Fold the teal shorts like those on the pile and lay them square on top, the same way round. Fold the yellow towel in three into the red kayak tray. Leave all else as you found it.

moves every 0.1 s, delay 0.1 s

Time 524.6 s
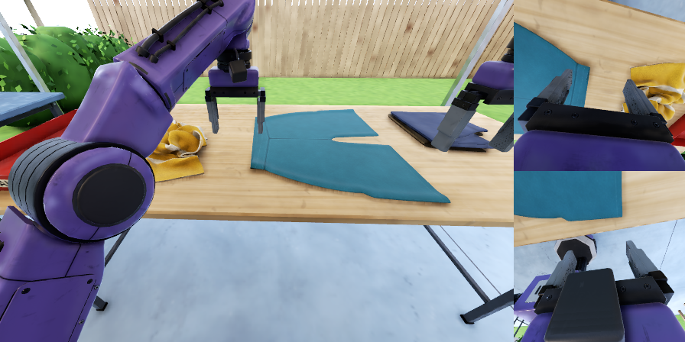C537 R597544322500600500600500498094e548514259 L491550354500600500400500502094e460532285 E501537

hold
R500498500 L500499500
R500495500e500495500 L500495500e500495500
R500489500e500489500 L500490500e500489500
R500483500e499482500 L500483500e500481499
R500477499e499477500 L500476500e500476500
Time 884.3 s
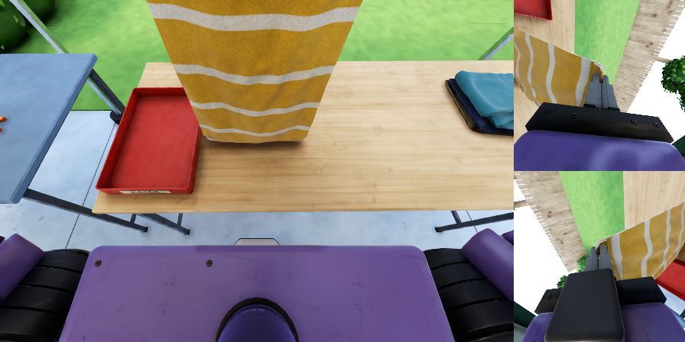C564 R543506342503552585498585448006e608521267 L463506345502553585501415553004e396517266 E500564

R500489500e499490501 L500489500e499491501
R500480500e499481501 L500480500e499482501
R500471499e499473500 L500471499e500474500
R500464499e497468499 L500464499e502469500
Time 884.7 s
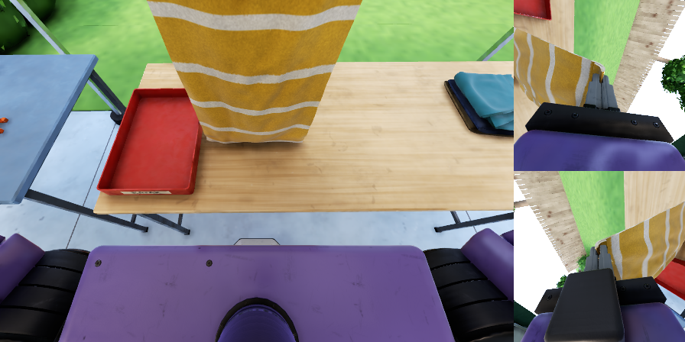C564 R543506342503553585498585447006e607520267 L463506345502553585501415553004e396516266 E500564

R500465499e498468499 L500465499e501469500
R500467499e498469500 L500467499e501470500
R500471500e499471500 L500470500e499471500
R500471500e500471500 L500471500e499472499
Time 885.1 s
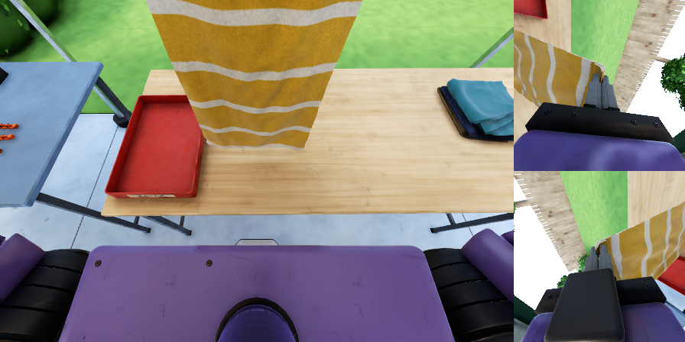C564 R543504342503553585498585447006e607520267 L463504345502553585501415553004e397517266 E500564

R500471500e500471500 L500471500e499471499
R500471499e500471500 L500471500e499471499
R500474499e501472500 L500474500e498472500
R500480499e503476501 L500479500e496476500
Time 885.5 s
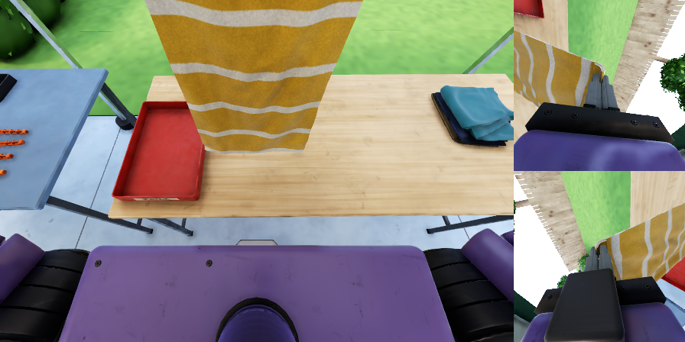C564 R543504342503553585498585447006e607520267 L463504345502553585501415553004e397517266 E500564

R500488500
hold
hold
hold
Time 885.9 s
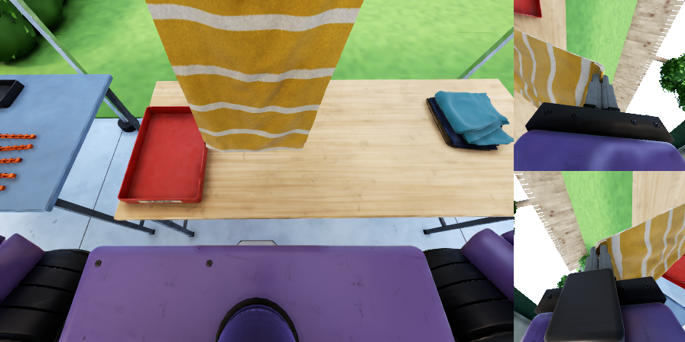C564 R543506342503552585498585448006e608521267 L463506345502553585501415553004e396518266 E500564

hold
hold
hold
hold
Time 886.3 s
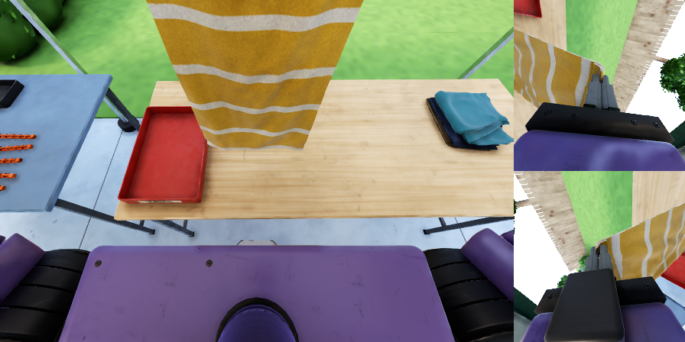C564 R543506342503552585498585448006e608521267 L463506345502553585501415553004e396518266 E500564

hold
hold
hold
hold
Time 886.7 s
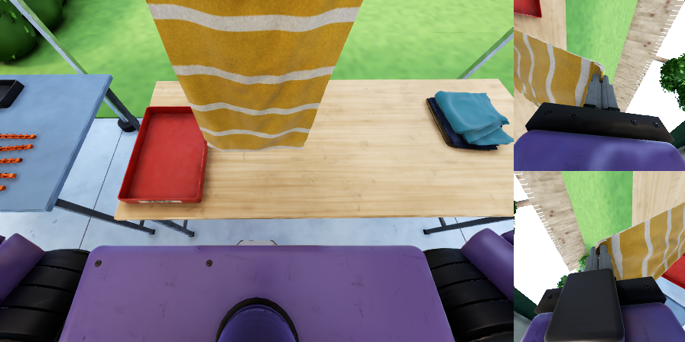C564 R543506342503552585498585448006e608521267 L463506345502553585501415553004e396518266 E500564

hold
hold
hold
hold
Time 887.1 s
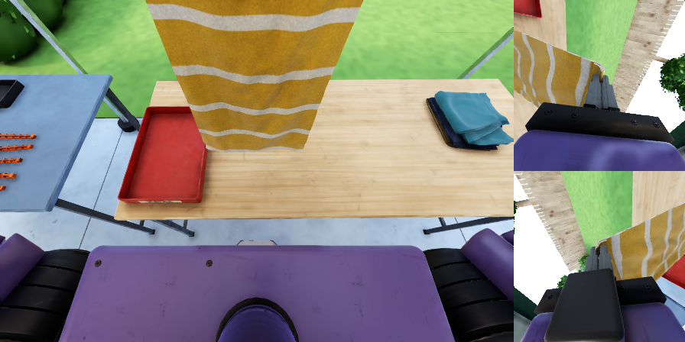C564 R543506342503552585498585448006e608521267 L463506345502553585501415553004e396518266 E500564

hold
hold
hold
hold
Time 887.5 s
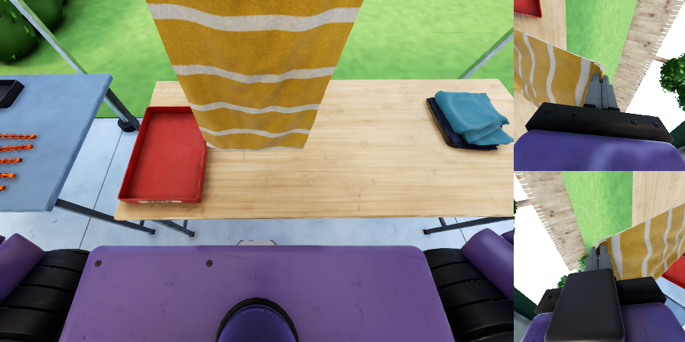C564 R543506342503552585498585448006e608521267 L463506345502553585501415553004e396518266 E500564

hold
hold
hold
hold
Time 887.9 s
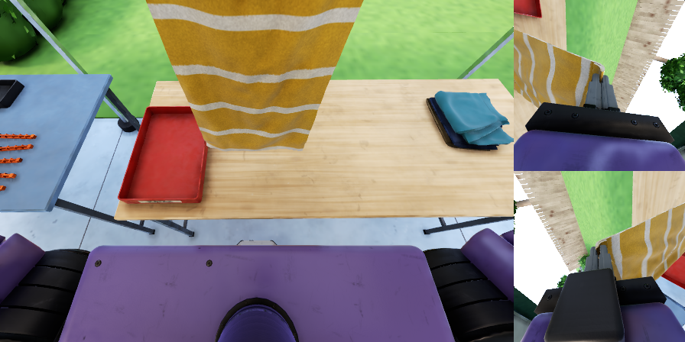C564 R543506342503552585498585448006e608521267 L463506345502553585501415553004e396518266 E500564

hold
hold
hold
hold
R499499500500497500500 L500500499501498500500
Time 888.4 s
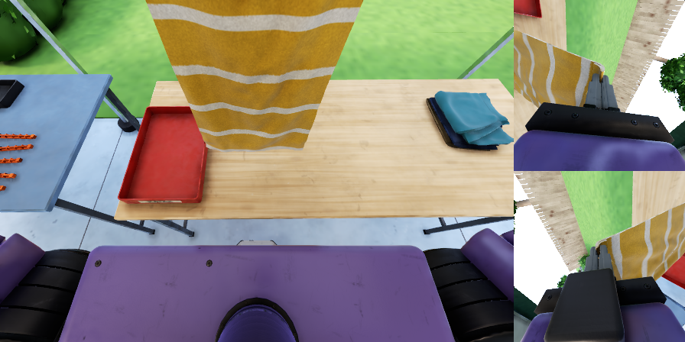C564 R543506342503552585498585448006e608521267 L463506345502553585501415553004e396518266 E500564

R498500502500494500500 L500500498501495500500
R498500504499492500500 L500500497500492500500
R498500506499491500500 L501499496500491500500
R497500508499491500500 L502500496500490500500
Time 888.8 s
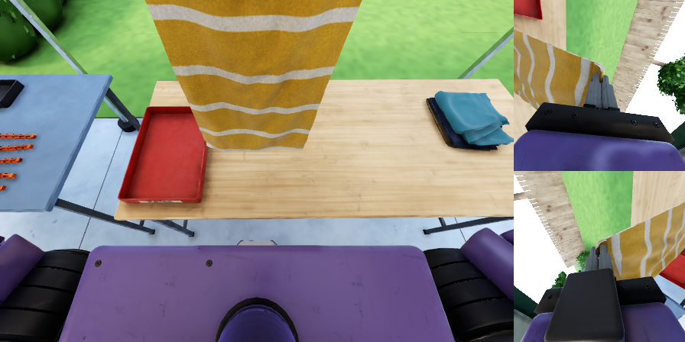C564 R543506343497553585502585447006e609523268 L463506344497553585498415553004e398516265 E500564

R496501510500491500500 L503500495500490499500e511492500
R495501513500490500500 L503501494500490499500e512493502
R495501515500490500500 L503501493500490499500e512494504
R495501517500490500500 L504501492500490500500e513493502
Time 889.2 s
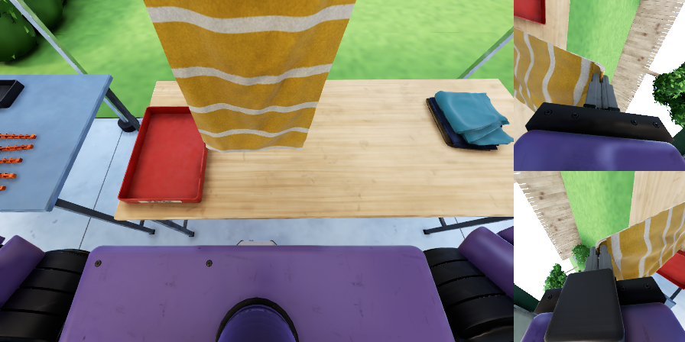C564 R542506346489554584507584447006e609524269 L464506343489553584492415553004e401514265 E500564

R495501518500491500500 L506501491500491500500e513492501
R494501519500490500500 L507501490499491500500e514491500
R494502520499490500500 L507501489499491499500e515491500
R493501521499490500500 L507501489499490499500e516491500
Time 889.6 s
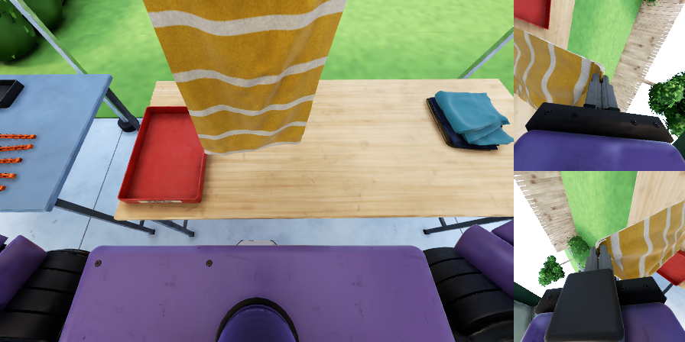C564 R540507353480554582513584447006e609527273 L466507340480554582486416552004e405511266 E500564

R493502522500491499500 L508502489500490499500e516491499
R493501523500491499500 L508502488500490500500e517490498
R494502523500491500500 L508502488500490500500e517490497
R494501523500490500500 L508501487499490500500e517490497
